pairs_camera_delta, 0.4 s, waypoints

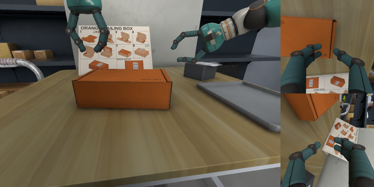R 147 -157 493, -78 26 57, -43 -88 -19, 34, tips 0 -26 145, 12 25 147, -12 25 147. L -149 -140 383, 0 93 37, -100 -2 3, 29, tips 0 24 145, 12 -22 147, -12 -23 146. Base. Head -6 22. Camera 177, 0 -93 -37

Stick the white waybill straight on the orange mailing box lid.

R: position x=+154 y=+3 z=+9 rotation rx=+3.1 ry=+12.6 rz=+12.3 grip=+1 thumb thumb_x=+0 thumb_y=+0 thumb_z=+0 index index_x=+0 index_y=+0 index_z=+0 middle middle_x=+0 middle_y=+0 middle_z=+0 | L: position x=+28 y=-14 z=+35 rotation rx=+0.0 ry=+0.0 rz=+0.1 grip=+1 thumb thumb_x=+0 thumb_y=+0 thumb_z=+0 index index_x=+0 index_y=+0 index_z=+0 middle middle_x=+0 middle_y=-1 middle_z=+0 | base forward=+0 left=+0 turn_left=+0.0
